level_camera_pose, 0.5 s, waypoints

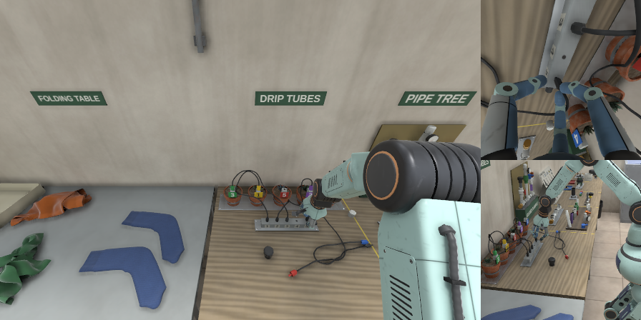R 300 653 499, 6 94 32, 19 -33 93, 18, tips 0 -34 147, 7 3 145, -9 4 145. Base. Camera 1550, 0 57 82, 100 0 0
R575663375506594532519467593018t500500500i500500500m500500500 B500500500

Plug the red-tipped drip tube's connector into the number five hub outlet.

R575665375504599512527487595019i477492483m511497496
